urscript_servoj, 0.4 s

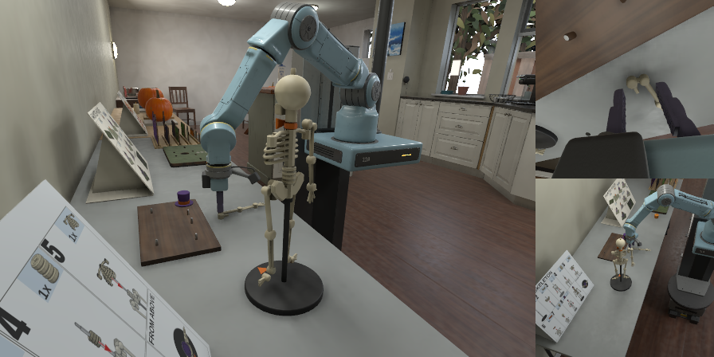R joints 66 62 -14 89 13 37 4, 206 -549 40, 0 0 -100, -96 27 0, 38. Torso joints 572. Camera 931 -744 363, -86 40 -31, 41 91 2
servoj([1.1585, 1.0873, -0.2382, 1.5502, 0.2348, 0.6461, 0.0648])
rq_move(121)
set_torso([0.572])

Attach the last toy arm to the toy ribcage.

servoj([1.1577, 1.0937, -0.2380, 1.5457, 0.2367, 0.6431, 0.0672])
